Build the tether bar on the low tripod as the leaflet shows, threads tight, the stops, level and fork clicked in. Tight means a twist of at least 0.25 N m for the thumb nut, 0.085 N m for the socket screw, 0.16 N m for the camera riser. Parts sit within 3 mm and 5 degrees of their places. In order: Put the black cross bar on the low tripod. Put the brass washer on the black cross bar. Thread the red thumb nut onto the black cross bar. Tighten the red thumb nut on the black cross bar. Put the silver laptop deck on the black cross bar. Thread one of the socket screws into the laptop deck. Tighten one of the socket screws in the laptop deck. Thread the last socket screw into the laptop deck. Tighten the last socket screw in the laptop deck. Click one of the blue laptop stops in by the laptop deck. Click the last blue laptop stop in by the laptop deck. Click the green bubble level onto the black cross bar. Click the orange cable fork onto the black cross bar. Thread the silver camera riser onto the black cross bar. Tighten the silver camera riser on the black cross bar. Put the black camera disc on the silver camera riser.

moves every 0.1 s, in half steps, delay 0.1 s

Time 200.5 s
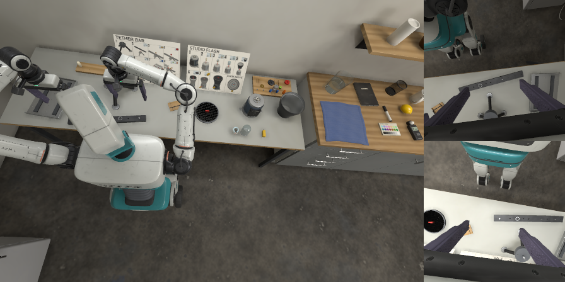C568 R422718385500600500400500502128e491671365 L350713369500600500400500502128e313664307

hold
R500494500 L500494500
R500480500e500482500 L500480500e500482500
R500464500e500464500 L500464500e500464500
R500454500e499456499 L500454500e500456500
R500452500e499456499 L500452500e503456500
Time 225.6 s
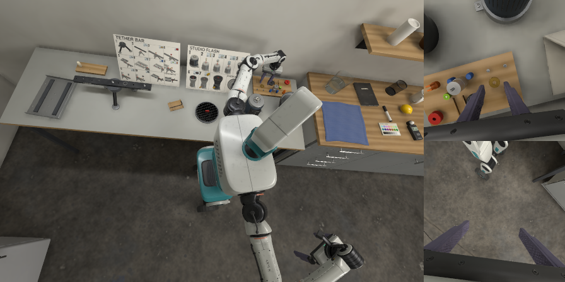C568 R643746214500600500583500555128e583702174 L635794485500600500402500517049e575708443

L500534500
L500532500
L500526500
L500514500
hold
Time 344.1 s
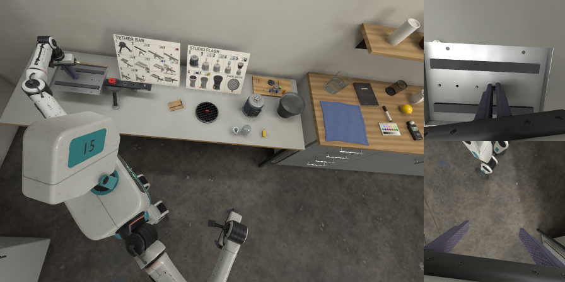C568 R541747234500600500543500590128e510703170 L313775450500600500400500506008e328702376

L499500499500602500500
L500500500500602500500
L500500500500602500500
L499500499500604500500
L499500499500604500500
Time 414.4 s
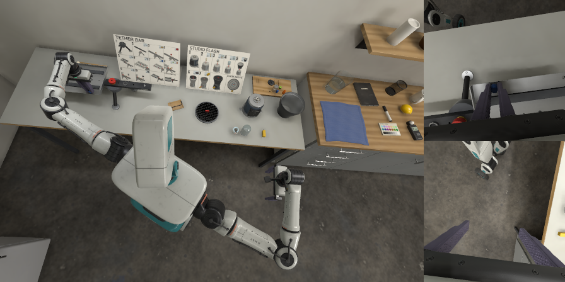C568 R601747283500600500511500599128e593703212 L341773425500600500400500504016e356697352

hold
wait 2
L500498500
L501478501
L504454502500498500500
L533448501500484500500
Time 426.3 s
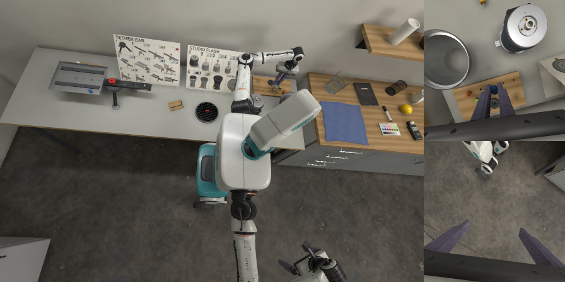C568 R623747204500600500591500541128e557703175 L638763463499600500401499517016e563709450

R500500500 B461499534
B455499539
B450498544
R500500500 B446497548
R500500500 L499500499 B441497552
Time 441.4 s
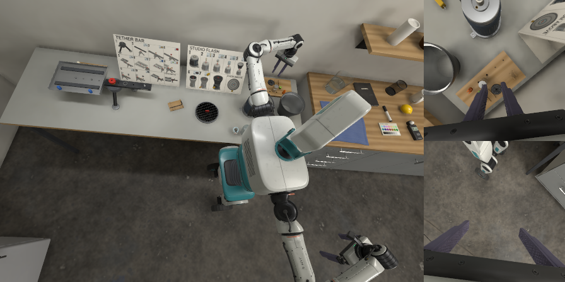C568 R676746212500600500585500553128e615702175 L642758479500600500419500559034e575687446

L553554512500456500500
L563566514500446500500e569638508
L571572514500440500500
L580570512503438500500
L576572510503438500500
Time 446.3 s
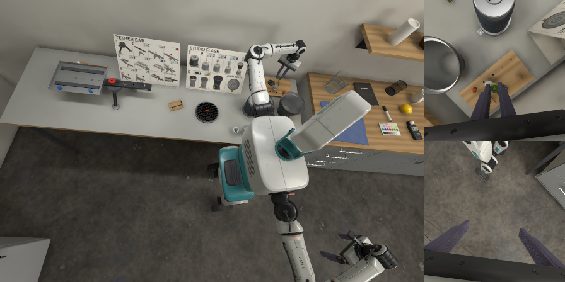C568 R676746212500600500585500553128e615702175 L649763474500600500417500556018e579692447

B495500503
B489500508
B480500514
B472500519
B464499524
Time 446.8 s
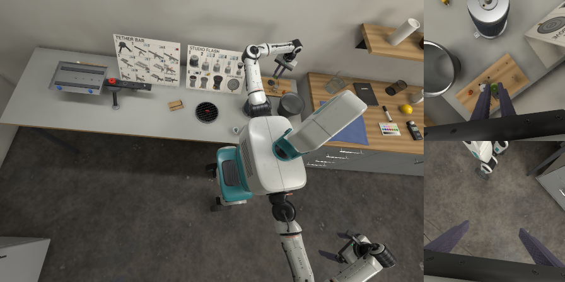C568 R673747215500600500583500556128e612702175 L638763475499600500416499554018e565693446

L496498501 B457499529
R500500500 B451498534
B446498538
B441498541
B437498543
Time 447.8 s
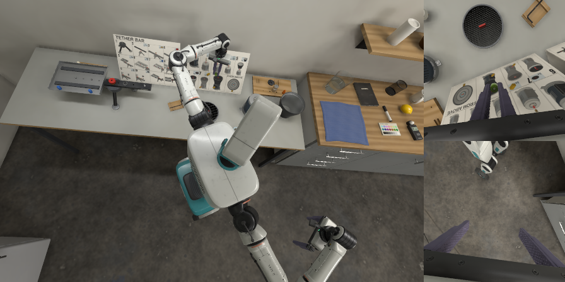C568 R638746229500600500564500577128e592702174 L530763469500600500404500527018e472692421

B434497546
B437497544
B440497541
B445498538
B451499534
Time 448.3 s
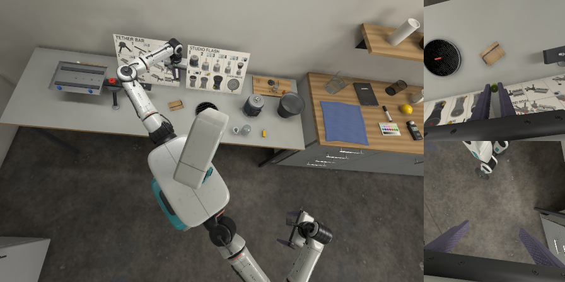C568 R616746233500600500550500587128e580702171 L468763450500600500401500510018e419692393

L501500501 B457499530
B464499525
L503500500 B471499520
B479500514
R501500499 L503502500 B487500509
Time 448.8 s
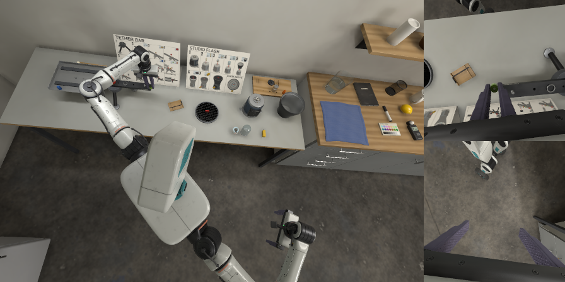C568 R601746233500600500539500592128e572702167 L429763432500600500400500499018e386692369

hold
hold
hold
hold
hold
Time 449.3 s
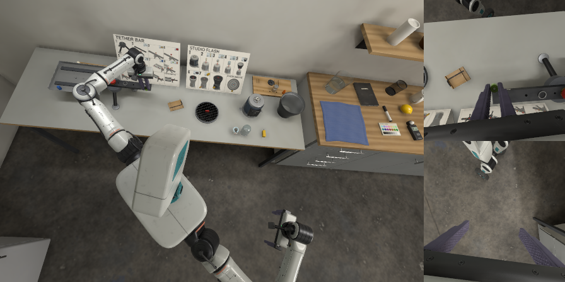C568 R600746233500600500538500592128e572702167 L426763431500600500400500498018e385692368

hold
hold
L480504507
L456508517500502500500
L436510527500504500500
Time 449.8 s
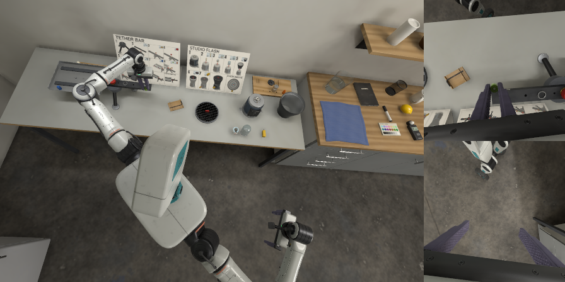C568 R600746233500600500538500592128e572702167 L423764432500600500400500498018e384691368

L422512532500504500500
L414514536501504501500
L410516537501504501500
L413516537501504501500
L421514535501504501500
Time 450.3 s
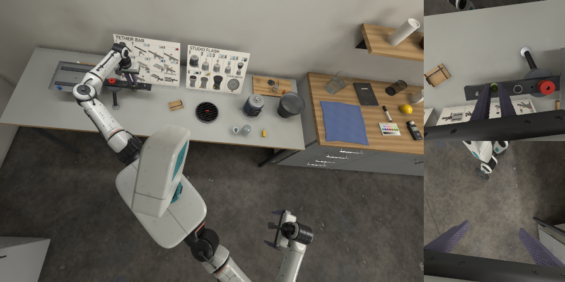C568 R600746233500600500538500592128e572702167 L403767440500600499400500502018e384693368

L441514523501504501500
L462514515
L481508509
L494502502500500503500
hold
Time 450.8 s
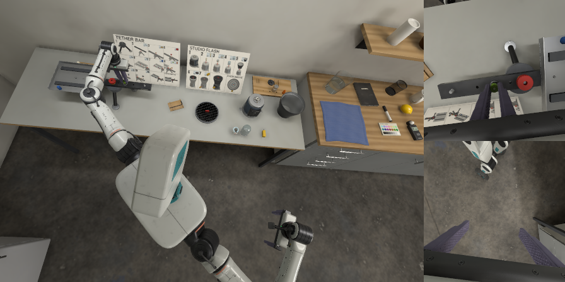C568 R600746233500600500538500592128e572702167 L389770446501600500400501504018e387702371

hold
L500508500
L500518500
L500520500
L500518500
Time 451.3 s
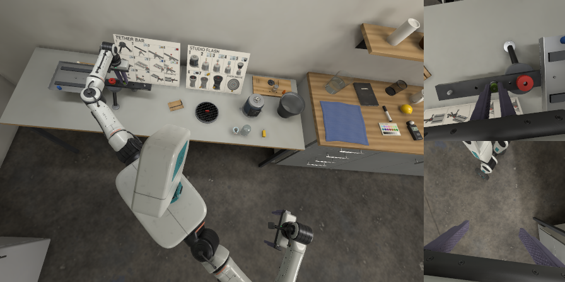C568 R600746233500600500538500592128e572702167 L389773446499600500400499504018e387703371

L500518500
L500522500
hold
L500520500
L500506500
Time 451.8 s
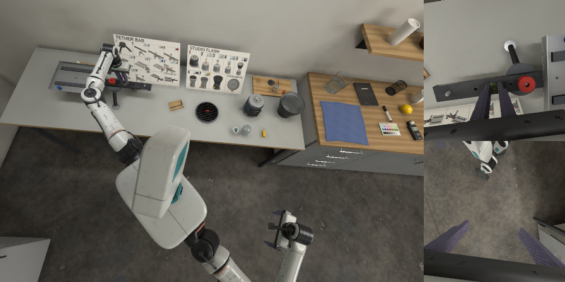C568 R600747232500600500538500592128e572702167 L389774446499600501400499504018e387703371

L500496500
L500492500
hold
hold
L501498499
hold
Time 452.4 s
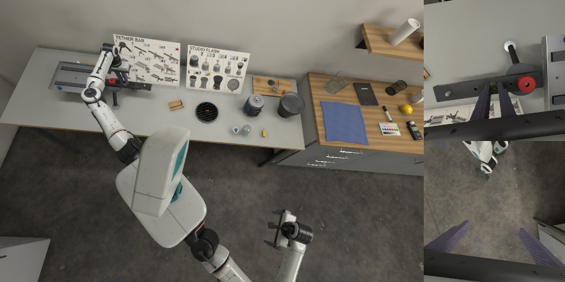C568 R600746233500600500538500592128e572702167 L389774446500600500400500504018e387703371

hold
hold
L500500500
hold
hold
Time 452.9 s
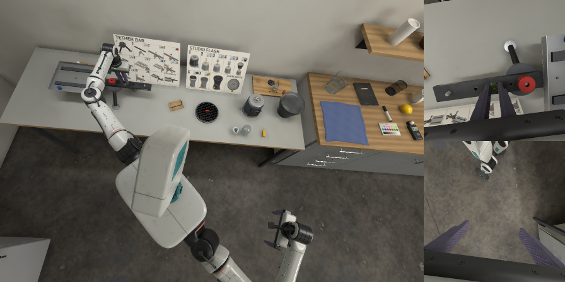C568 R600746233500600500538500592128e572702167 L389774446500600500400500504018e387703371

hold
L500500500500500500512
hold
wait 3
L501484499
L504462499
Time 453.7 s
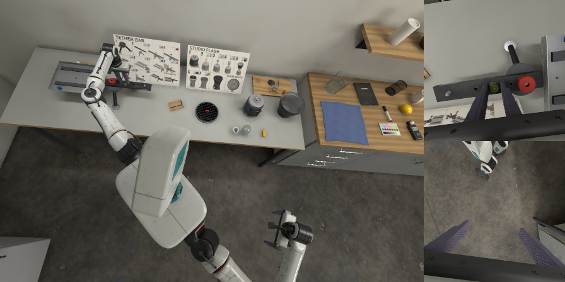C568 R600746233500600500538500592128e572702167 L389774446500600500400500504030e387703371

L526456496500498500500
L560468487500496500503
L581480479500494500500
L591488476499492499505
L593492479499492499500
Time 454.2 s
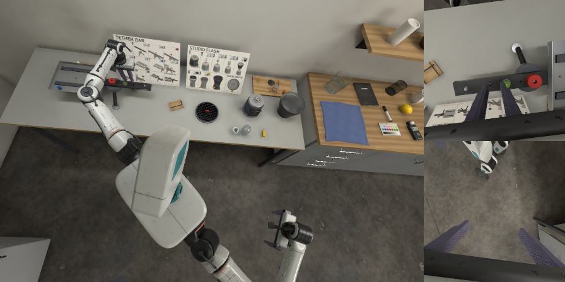C568 R600746233500600500538500592128e572702167 L400765444499600500400499502030e385698370

L589494480499492499500
L573494483500494497500
L554494489500496497500
L532496493
hold
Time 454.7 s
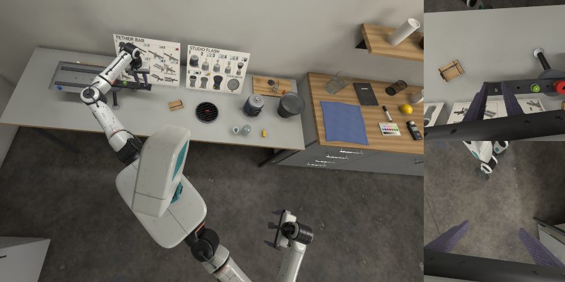C568 R600746233500600500538500592128e572702167 L423763438500600500400500495035e388705372

L501500499500500500500
L500500500
hold
hold
B502500498
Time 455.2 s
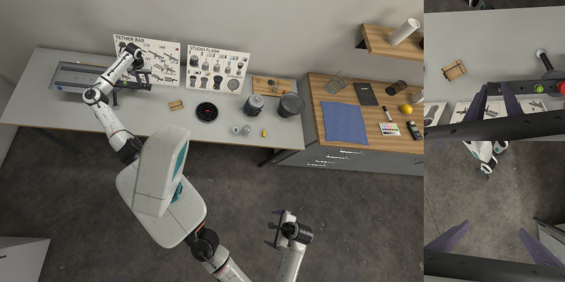C568 R600746233500600500538500592128e572702167 L423763438500600500400500495035e388705372

B508500493
B517500485
B526499478
R503502500 L504502502 B534499471
B540499465
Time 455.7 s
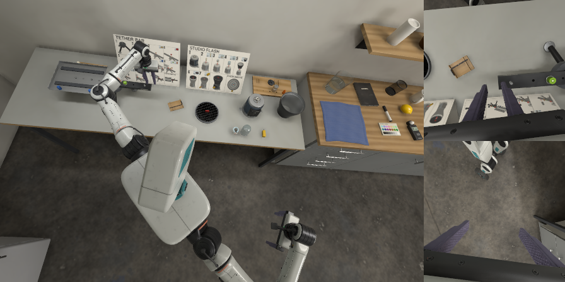C568 R604746232500600500542500591128e573702167 L436763444500600500400500499035e398705380

B547499459
B553498453
L504500502 B558497449
B562496445
B565496443
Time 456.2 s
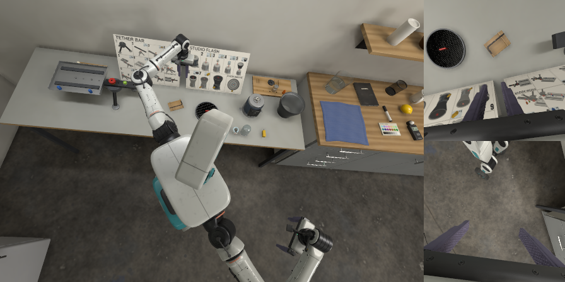C568 R621746225500600500558500581128e579702167 L496763465500600500402500518035e453707412

B567496441
R499500499 B568496439
B569496439
B568497440
B566497442
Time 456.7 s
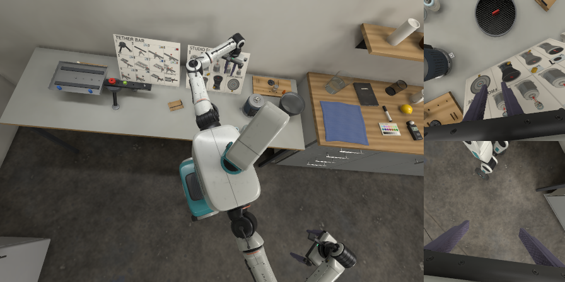C568 R640746212500600500575500566128e586702165 L574763474500600500408500540035e520707433

R500500500 B563497444
B560497447
B555497452
B549498457
B543498462
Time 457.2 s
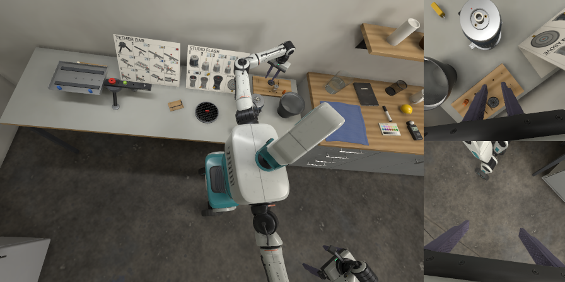C568 R653746199500600500586500550128e591702163 L637763469500600500417500556035e569707438

B536499468
R500500500 B529499475
L496500501 B521500482
B512500489
R499498501 L497498503
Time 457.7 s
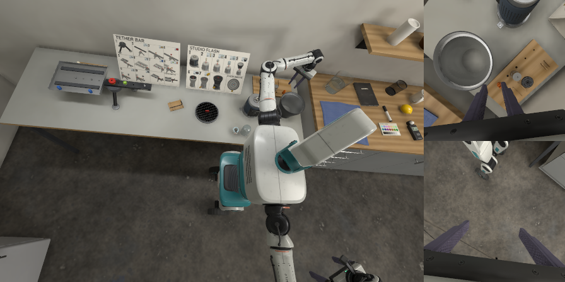C568 R660746189500600500592500540128e594702161 L675763459500600500424500566035e605706436

hold
hold
hold
hold
hold
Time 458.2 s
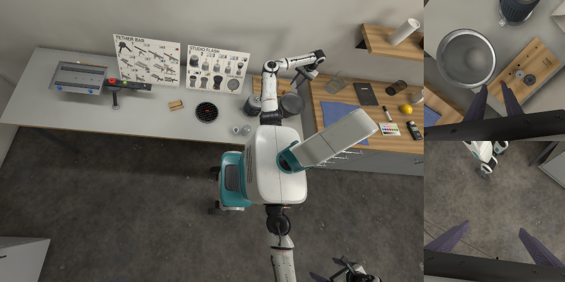C568 R660746189500600500592500540128e594702161 L676763459500600500425500566035e605706436

L500502503500498500500
L501512510500486500500
L503522519500472500500
L504536529500456500500
L505546536500444500500
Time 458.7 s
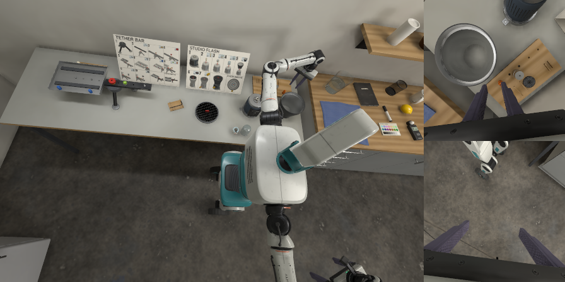C568 R660746189500600500592500540128e594702161 L676766462500600500416500554035e607710436

L505556541500440500500
L506562540500442500500
L505572530500456500500
L503578519503474500500
L501566510503488500500
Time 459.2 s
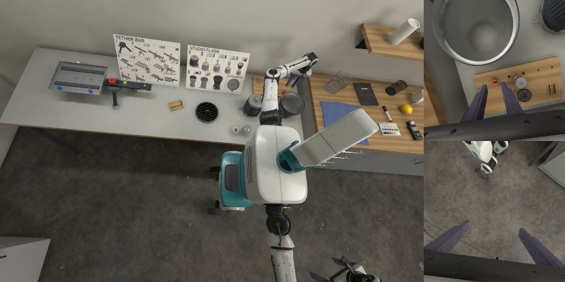C568 R660746189500600500592500540128e594702161 L678783472500600499400500507035e614720433

L503546503
L500524500
hold
hold
hold
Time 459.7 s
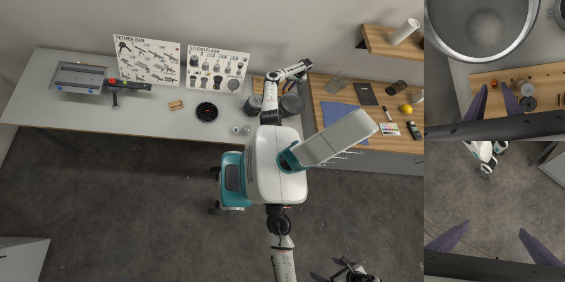C568 R660746189500600500592500540128e594702161 L678792472500600500400500504035e614723432

L501514501
L501528501
L500534500
L500534500
L500532500
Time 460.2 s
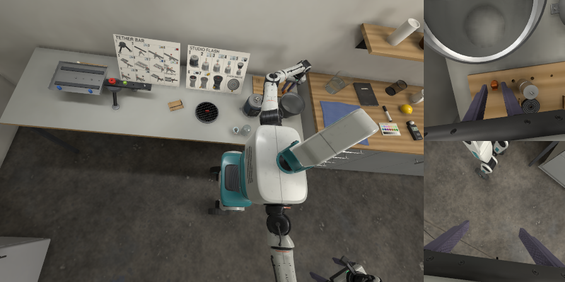C568 R660746189500600500592500540128e594702161 L678798472500600500400500504035e615726431

L500526500
L500516500
hold
hold
L500498500500500500465
hold
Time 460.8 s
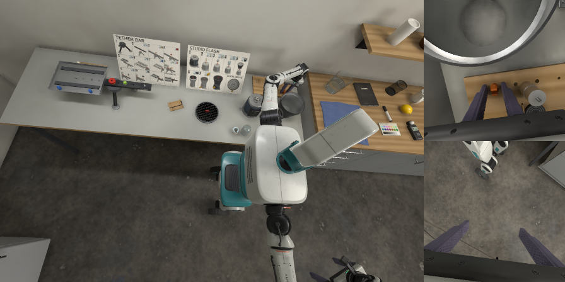C568 R660746189500600500592500540128e594702161 L678803472500600500400500504035e616727431

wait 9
L499500501
hold
hold
hold
L500478500
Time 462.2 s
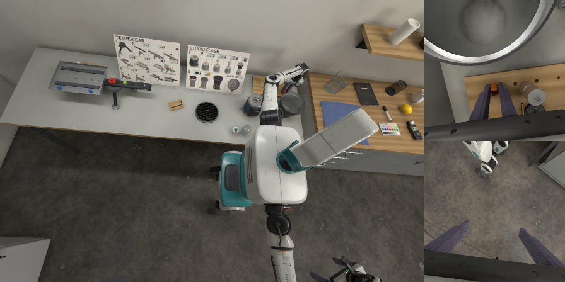C568 R660746189500600500592500540128e594702161 L678802473500600500400500504020e616727431

L499452499
L500426497500504500500
L499408496500510500500
L497400487500526500500
L491404478500544500500
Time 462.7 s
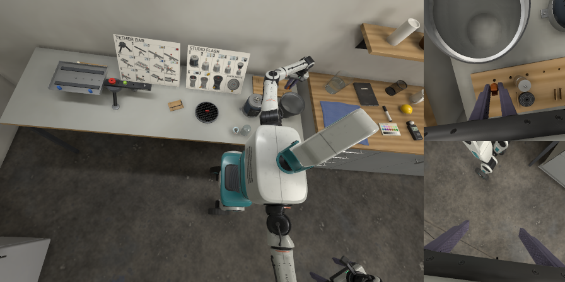C568 R660746189500600500592500540128e594702161 L678784472500600500401500511020e613721433

L489416472499558501500
L489428470499564501500
L492438470499564501500
L490444471499562501500
L491456478497548500500
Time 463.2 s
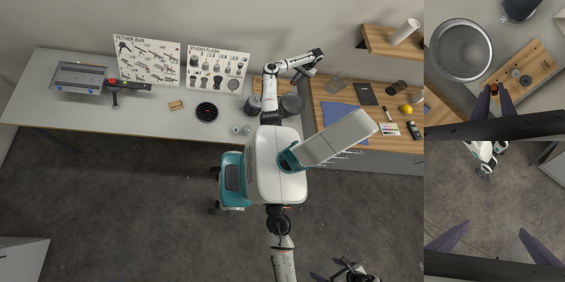C568 R660746189500600500592500540128e594702161 L675762463500600501426500567020e606707436

L494470484499532501500
L498486491500518500500
hold
hold
hold
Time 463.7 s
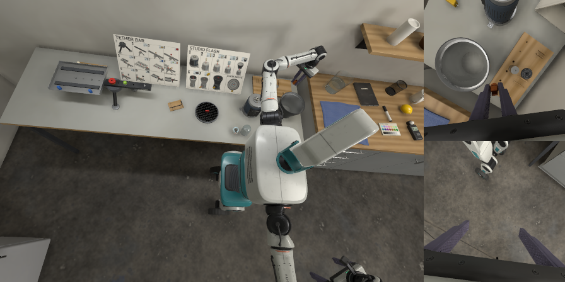C568 R660746189500600500592500540128e594702161 L674758461500600500437500578020e604704436

B499500501
B496500505
B489500514
B482500525
R499498501 L496498501 B474499536
B467498545
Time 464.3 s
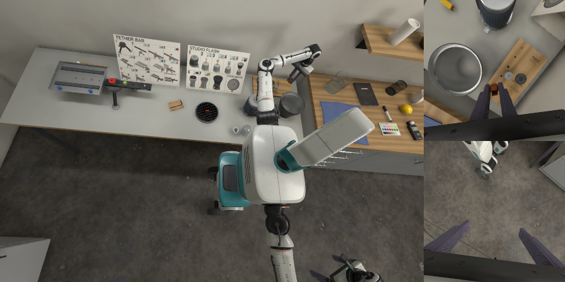C568 R660746192500600500590500543128e595702162 L663758465500600500434500575020e594704437

L496500501 B461498553
R499500501 B456498560
B452497566
B449497571
L497498500 B446496575
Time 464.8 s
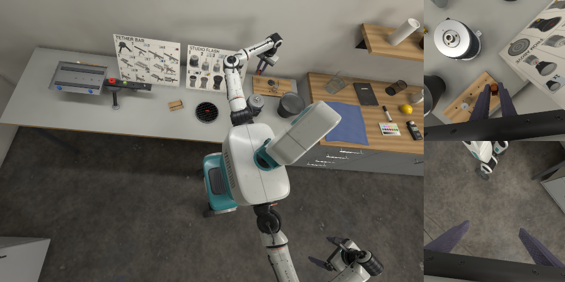C568 R659746213500600500577500564128e604702168 L595758478500600500418500557020e528702433

L497498500 B444496577
B444496578
B445496577
B446496575
B448496572
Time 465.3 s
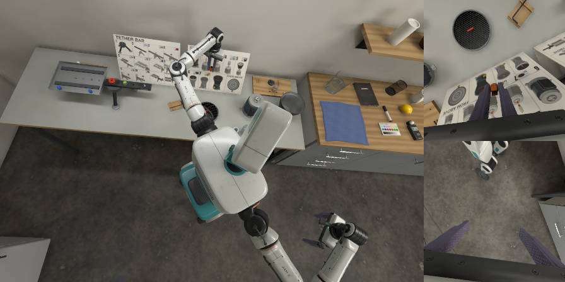C568 R650746236500600500555500583128e611702177 L511758471500600500405500530020e460701408

B452497567
B456498560
L503500500 B462498553
B468498545
B474499536
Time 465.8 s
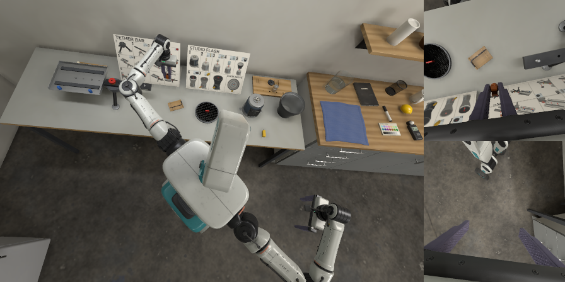C568 R639746251500600500534500594128e615702185 L449758447500600500400500507020e417702376

L503500500 B481500526
R501500499 L503502500 B489500515
L504502502
hold
hold
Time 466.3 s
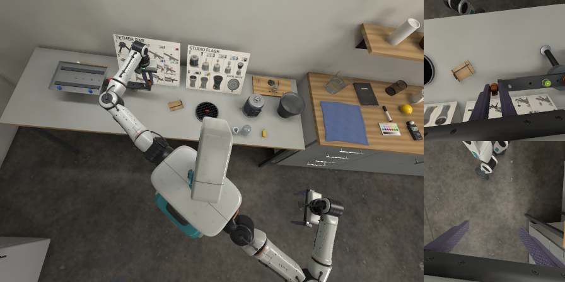C568 R635746255500600500527500596128e615702186 L433758438500600500400500501020e408704368

hold
hold
hold
L496502501
L477508504
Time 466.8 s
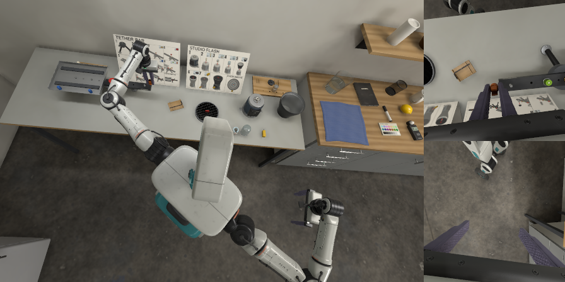C568 R635746255500600500528500596128e615702186 L433758438500600500400500501020e408704368

L454516511500502500500
L430526517
L411532523500504500500
L402532525
L408534523501502501500
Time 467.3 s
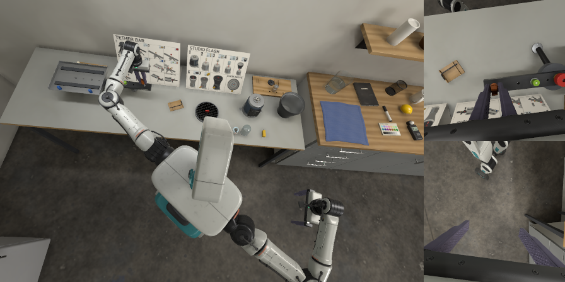C568 R635746255500600500528500596128e615702186 L418763442501600500400501503020e407703368

L430530517500502503500
L455524510500502503500
L481514506
hold
hold
